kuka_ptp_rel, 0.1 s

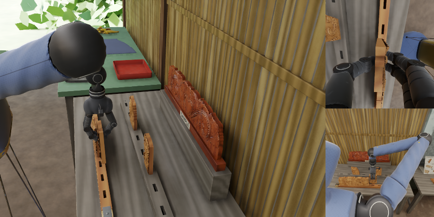R joints 125 43 -119 138 -70 14 6, 525 -203 199, 0 0 -100, -100 8 0, 14, tips 0 -18 176, 15 18 178, -15 18 178. Torso joints 655. Base. Camera 384 -1250 898, 32 81 -48, 94 -35 4

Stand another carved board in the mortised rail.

PTP_REL {A1 -0.27, A2 -0.06, A3 0.04, A4 0.39, A5 0.10, A6 -0.38, A7 0.44}
GRIP(0.0)
